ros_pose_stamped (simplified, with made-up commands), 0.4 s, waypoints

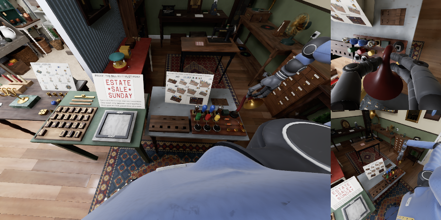R 418 -801 283, 12 31 -94, -34 -88 -33, 18, tips 0 -20 176, 15 20 178, -15 22 178. Base. Head -20 54. Camera 120 -37 879, 55 -19 -81, -34 -94 -1
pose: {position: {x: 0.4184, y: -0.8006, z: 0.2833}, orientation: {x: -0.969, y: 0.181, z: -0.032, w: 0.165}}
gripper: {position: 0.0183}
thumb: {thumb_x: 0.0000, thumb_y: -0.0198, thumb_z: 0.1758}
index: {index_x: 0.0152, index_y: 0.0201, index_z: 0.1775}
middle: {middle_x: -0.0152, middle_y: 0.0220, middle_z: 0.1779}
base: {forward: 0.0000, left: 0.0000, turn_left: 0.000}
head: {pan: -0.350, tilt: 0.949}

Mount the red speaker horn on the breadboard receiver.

pose: {position: {x: 0.4198, y: -0.8052, z: 0.2756}, orientation: {x: -0.973, y: 0.166, z: -0.036, w: 0.158}}
gripper: {position: 0.0039}
thumb: {thumb_x: 0.0000, thumb_y: 0.0113, thumb_z: 0.1598}
index: {index_x: 0.0152, index_y: -0.0058, index_z: 0.1665}
middle: {middle_x: -0.0152, middle_y: -0.0059, middle_z: 0.1659}
